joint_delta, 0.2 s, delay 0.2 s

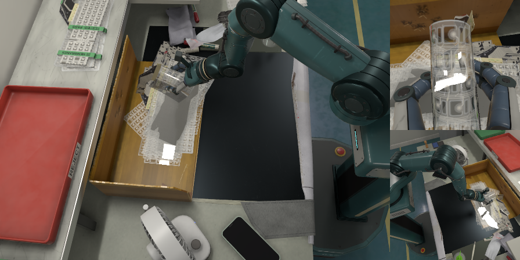R joints -29 63 67 103 -31 -46 96, 617 -118 118, 81 -9 -58, -11 -99 0, 35, tips 0 -25 122, 10 23 123, -10 24 123. Torso joints 744. Camera 429 429 933, 11 -43 -90, -99 -10 -7

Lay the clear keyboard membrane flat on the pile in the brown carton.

R491496520491519492490499t500501500i500500500m500500500
